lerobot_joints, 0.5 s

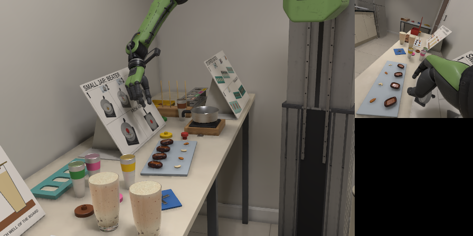R joints -54 86 75 38 90, 314 -511 177, -4 35 -94, 98 18 3, 17, tips 15 24 124, 16 69 125, 7 44 74, -10 40 66. Torso joints 904. Base. Camera 1376 331 510, -80 -53 -28, -54 84 -5
{"j1.pos": -53.9, "j2.pos": 86.4, "j3.pos": 74.8, "j4.pos": 38.0, "j5.pos": 90.4, "grip.pos": 18, "thumb_x.pos": 14.7, "thumb_y.pos": 24.5, "thumb_z.pos": 124.2, "index_x.pos": 15.5, "index_y.pos": 69.0, "index_z.pos": 125.3, "middle_x.pos": 6.7, "middle_y.pos": 43.7, "middle_z.pos": 73.8, "ring_x.pos": -9.8, "ring_y.pos": 40.5, "ring_z.pos": 66.2, "t1.pos": 903.7, "forward.pos": 0.0, "left.pos": 0.0, "turn_left.pos": 0.0}

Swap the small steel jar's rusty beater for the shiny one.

{"j1.pos": -40.7, "j2.pos": 70.5, "j3.pos": 87.2, "j4.pos": 19.2, "j5.pos": 74.5, "grip.pos": 18, "thumb_x.pos": 14.6, "thumb_y.pos": 24.6, "thumb_z.pos": 124.2, "index_x.pos": 15.5, "index_y.pos": 68.1, "index_z.pos": 125.4, "middle_x.pos": 6.6, "middle_y.pos": 43.9, "middle_z.pos": 73.4, "ring_x.pos": -9.8, "ring_y.pos": 40.5, "ring_z.pos": 66.3, "t1.pos": 905.1, "forward.pos": 0.0, "left.pos": 0.0, "turn_left.pos": 0.0}
